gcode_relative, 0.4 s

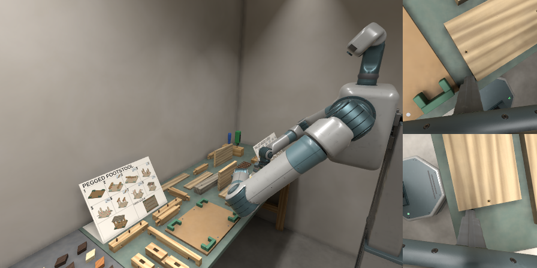R 493 -194 20, 0 14 -99, 93 -35 -5, 0. L 484 58 19, 0 -23 -97, -38 -90 21, 0. Base. Camera 27 1078 823, 57 -77 -31, -80 -60 1

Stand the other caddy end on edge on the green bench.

T1 G91 G1 X-0.2 Y7.5 Z0.1
T2 G91 G1 X0.8 Y-7.9 Z0.2 A0.0 B0.0 C0.0 S0.1
